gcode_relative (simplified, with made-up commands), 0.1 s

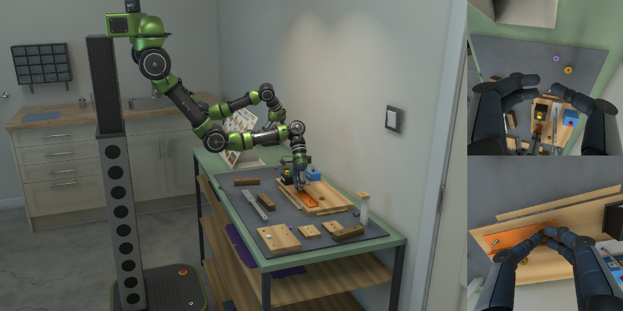R 624 -347 73, 1 -1 -100, 14 99 -1, 3, tips 0 -12 146, 12 8 145, -12 8 146. L 646 15 180, -15 0 -99, 99 1 -15, 15, tips 0 16 130, 12 -15 131, -12 -16 130. Base. Camera -39 -1781 778, 24 91 -34, 96 -27 -3

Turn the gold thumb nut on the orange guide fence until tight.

T1 G91 G1 X-0.9 Y0.7 Z0.9 A0.2 B0.2 C-8.4 S4.9
T1 M100 (index) 0.0 0.8 1.0
T2 G91 G1 X0.0 Y0.0 Z0.0 A0.0 B0.0 C0.0 S15.4
